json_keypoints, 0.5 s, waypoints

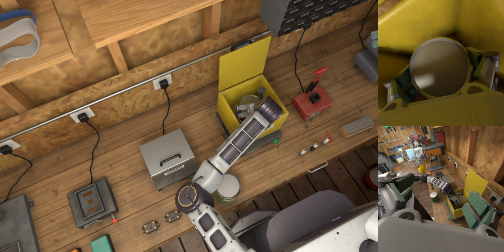R 448 -314 616, 19 92 -35, 83 -33 -44, 112. L 620 -79 159, 45 -12 -88, -25 -97 1, 103. Camera 195 371 1308, 37 -14 -92, -43 -90 -3
{"right": {"points": [425.3, -423.9, 657.8, 392.6, -291.6, 645.0, 502.7, -335.7, 587.1]}, "left": {"points": [565.3, -64.1, 265.4, 604.2, -138.5, 159.8, 635.2, -19.3, 159.1]}}

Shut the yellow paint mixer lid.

{"right": {"points": [424.8, -424.7, 657.9, 392.1, -292.3, 644.9, 502.2, -336.6, 587.3]}, "left": {"points": [565.4, -65.9, 269.1, 603.0, -143.6, 162.8, 636.3, -15.9, 163.1]}}
